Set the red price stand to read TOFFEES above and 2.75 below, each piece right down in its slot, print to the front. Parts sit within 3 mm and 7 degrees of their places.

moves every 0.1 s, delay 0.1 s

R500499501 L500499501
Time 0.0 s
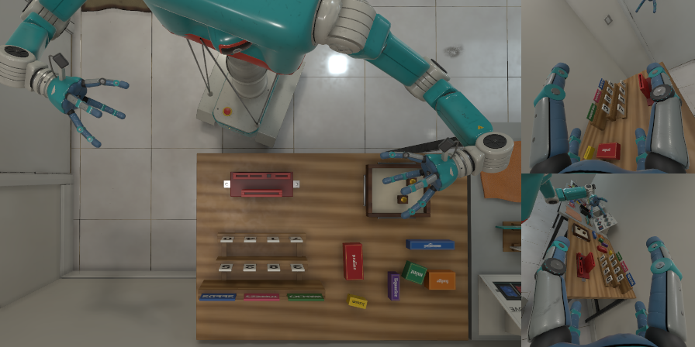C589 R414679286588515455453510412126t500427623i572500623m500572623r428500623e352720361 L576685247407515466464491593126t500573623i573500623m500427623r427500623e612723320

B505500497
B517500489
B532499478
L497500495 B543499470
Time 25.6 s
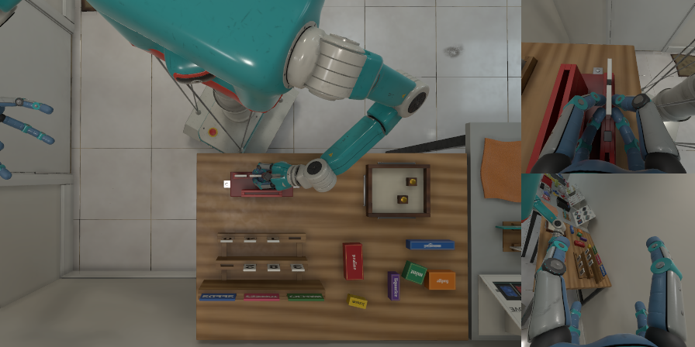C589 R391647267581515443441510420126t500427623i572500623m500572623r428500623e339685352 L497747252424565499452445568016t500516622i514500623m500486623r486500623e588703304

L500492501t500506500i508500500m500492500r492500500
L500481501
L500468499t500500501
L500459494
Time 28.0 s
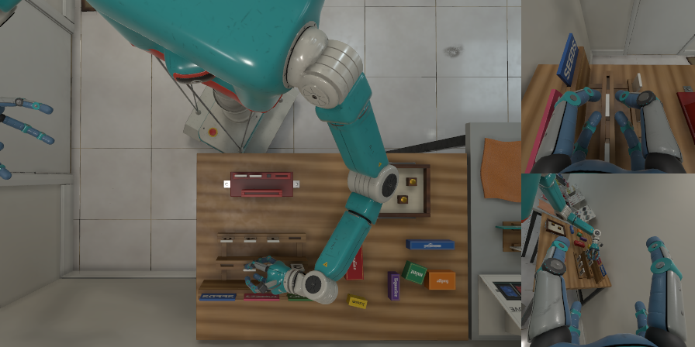C589 R391647267581515443441510420126t500427623i572500623m500572623r428500623e339685352 L494731185423564499453446570030t500521623i522500623m500478623r477500623e567697250

L499519500500500500500t500495500i495500500m500504501r504500501
L500510500t500495500i495500500m500504500r504500500
L500502500t500495500i495500500m500504500r505500500
Lt500495500i495500500m500505500r506500500
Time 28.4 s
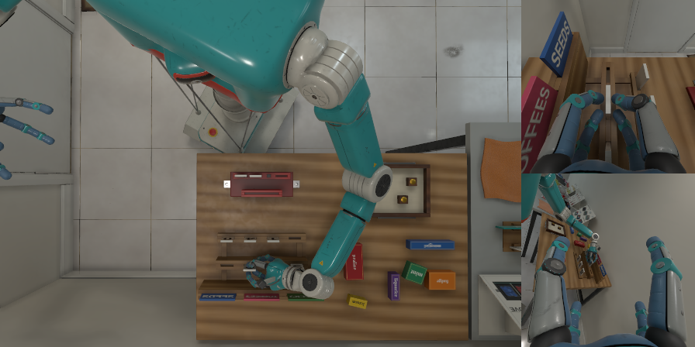C589 R391647267581515443441510420126t500427623i572500623m500572623r428500623e339685352 L494738184424565500454446570020t500515623i516500623m500482623r482500623e564700250

Lt500495500i495500500m500505500r505500500
Lt500495500i494500500m500505500r505500500
Lt500499500i499500500m500505500r506500500
Lt500500499m500505500r506500500
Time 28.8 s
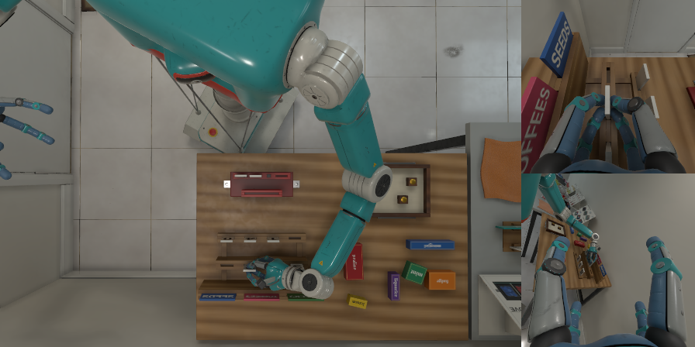C589 R391647267581515443441510420126t500427623i572500623m500572623r428500623e339685352 L494738184424565500454446570011t500511624i513500624m500487623r487500624e564700250

Lt500497498i496500498m500502499r502500499
Lt500492497i489500495m500507496r507500496
Lt500488495i483500491m500513492r513500492
Lt500487493i480500489m500517490r517500490
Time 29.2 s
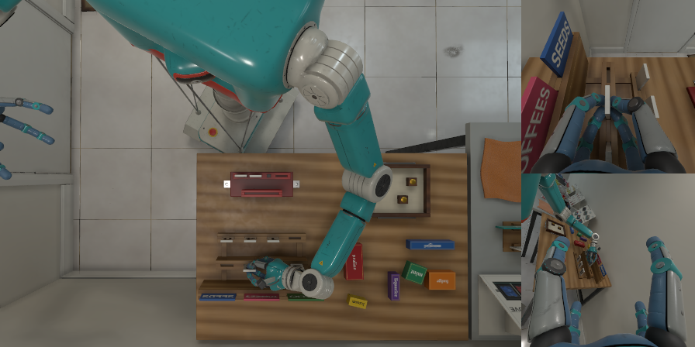C589 R391647267581515443441510420126t500427623i572500623m500572623r428500623e339685352 L494738184424565500454446570008t500510624i512500624m500488623r489500624e564700250

Lr516500490
L500497501
L500491501i482500490e500501501
L501483501
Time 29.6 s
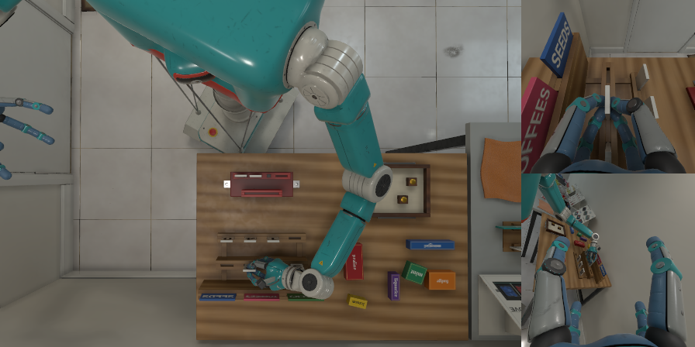C589 R391647267581515443441510420126t500427623i572500623m500572623r428500623e339685352 L494737184424565500453446570006t500509623i511500624m500489623r491500623e564700250

L501476502
L503472506
L508475522
L513481538
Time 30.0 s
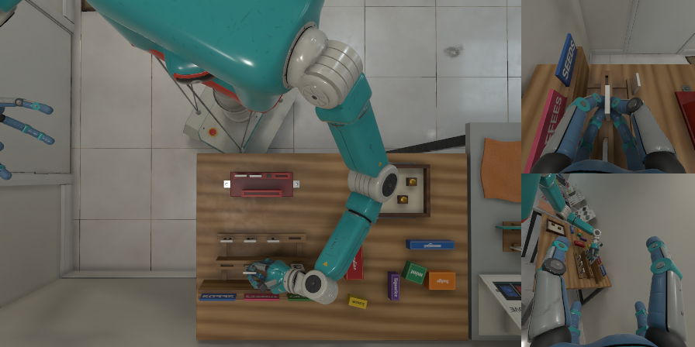C589 R391647267581515443441510420126t500427623i572500623m500572623r428500623e339685352 L494727186424565499453446570006t500509623i511500624m500489623r491500623e567697250

L517489547499500502500
L518496551499501503500e530505544
L518499551500501504500e526505547
L518499551500501504500e524502549
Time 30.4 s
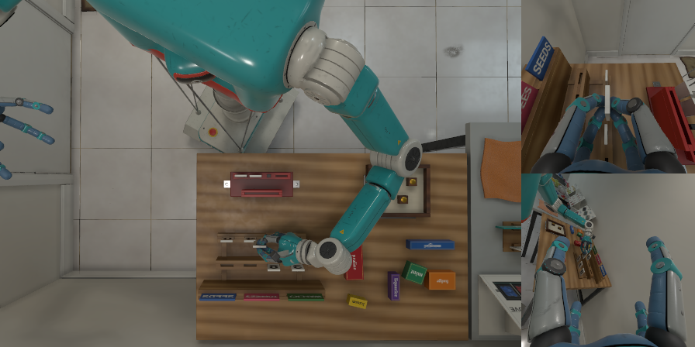C589 R391647267581515443441510420126t500427623i572500623m500572623r428500623e339685352 L502724207422563499455445571006t500509623i511500624m500489623r491500623e581698265

L518499551499501503500e522499551
L518499552499501503500
L518499551500500504500
L518500550500500504500m501515491r514500491
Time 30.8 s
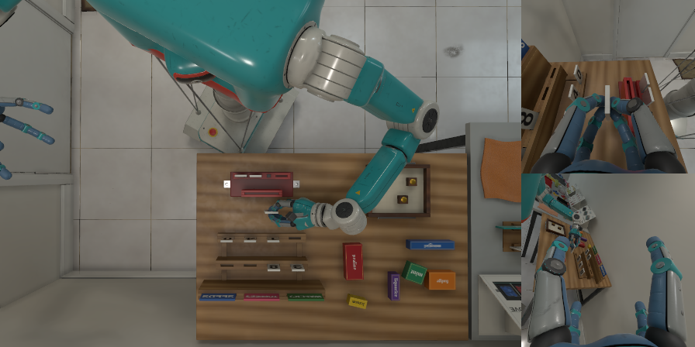C589 R391647267581515443441510420126t500427623i572500623m500572623r428500623e339685352 L510724230419559499458444572006t500509623i511500624m500489623r491500623e591697288

L518503550m501515491
L516508546500501501500m501515491
L511522531m501515491
L506534515m502515491
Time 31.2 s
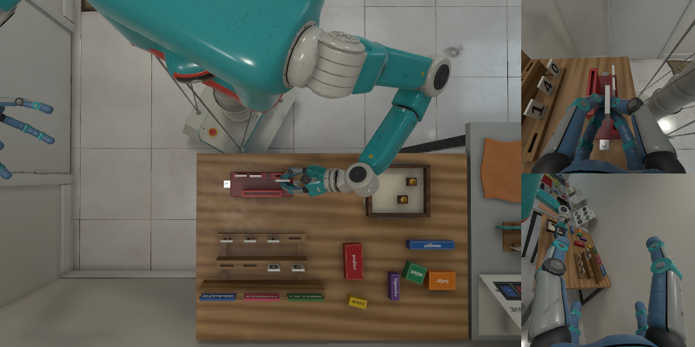C589 R391647267581515443441510420126t500427623i572500623m500572623r428500623e339685352 L517727251417556499460443572006t500509623i511500624m500489622r491500622e595692313

L502533505m502515491
L500523502500500500500i482501489m502515491
L500511501i482501489m502515491
L500503500i482501489m502515491
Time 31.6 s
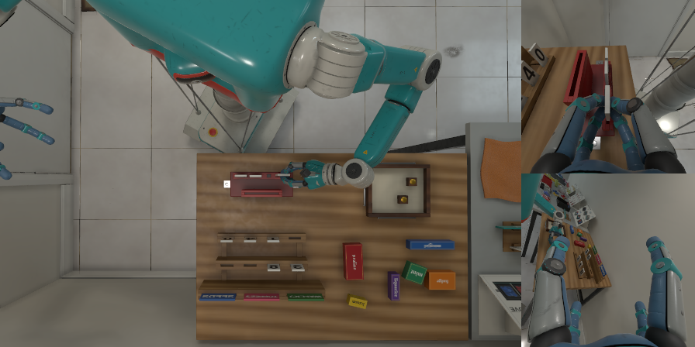C589 R391647267581515443441510420126t500427623i572500623m500572623r428500623e339685352 L518739253417556499461443572006t500509623i511500624m500489622r491500622e592695318

Li482501489m502515491
Li482501489m502515491
Li482501489m502515491
L501500499501500502500i482501489m502515491
